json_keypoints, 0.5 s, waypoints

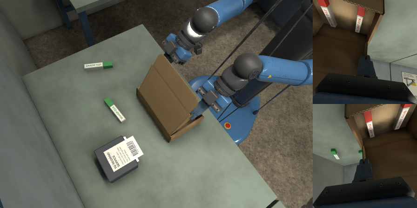R 574 -101 172, 67 2 -74, 1 100 3, 2. L 558 105 172, 67 8 -74, -15 99 -2, 2. Base. Camera 834 234 828, -26 -30 -92, -87 49 9
{"right": {"points": [493.2, -103.4, 260.5, 573.8, -112.3, 171.4, 573.9, -90.5, 172.0]}, "left": {"points": [477.8, 95.6, 260.5, 556.2, 116.2, 171.4, 559.5, 94.7, 171.9]}, "base": [0.0, 0.0, 0.000]}

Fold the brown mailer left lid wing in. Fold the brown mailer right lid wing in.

{"right": {"points": [437.6, -110.2, 193.3, 544.3, -115.3, 137.8, 543.7, -95.3, 138.4]}, "left": {"points": [422.0, 94.4, 194.2, 526.8, 114.9, 138.5, 529.2, 95.0, 139.3]}}
